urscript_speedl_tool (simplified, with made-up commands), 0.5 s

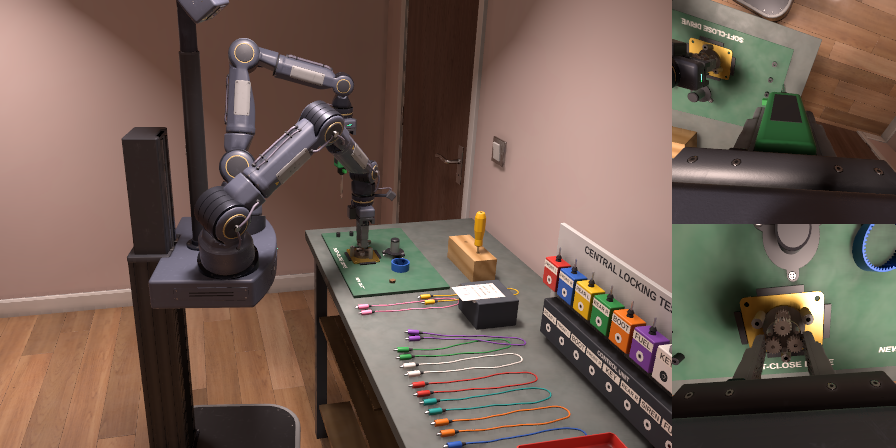R 87 766 1830, 0 100 0, 21 0 -98, 42. L 23 544 2022, 0 100 0, -41 0 91, 42. Base. Camera 830, 0 36 93, 100 -1 0

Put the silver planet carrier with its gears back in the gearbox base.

right: speedl(in_tool([-0.001, 0.000, 0.026, 0.00, 0.00, 0.00]), a=5)
right: rq_move(250)
left: speedl(in_tool([0.000, 0.000, 0.000, 0.00, 0.00, 0.00]), a=5)
left: rq_move(181)
set_base([0.000, 0.000, 0.000])
